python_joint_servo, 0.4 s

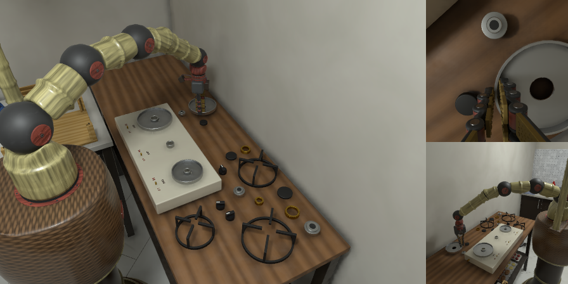R joints -45 72 13 41 0 54 69, 604 566 44, 0 -1 -100, 41 91 -1, 7. Torso joints 410. Base. Camera 310 -748 1008, 20 73 -66, 96 -27 -1
arm.servo_j([-0.781, 1.256, 0.225, 0.721, -0.006, 0.934, 1.206])
arm.gripper.move(0.007)
torso.move(0.410)
base.move(0.000, 0.000, 0.000)

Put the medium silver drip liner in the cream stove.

arm.servo_j([-0.763, 0.940, 0.361, 1.016, -0.001, 0.823, 1.162])
arm.gripper.move(0.000)
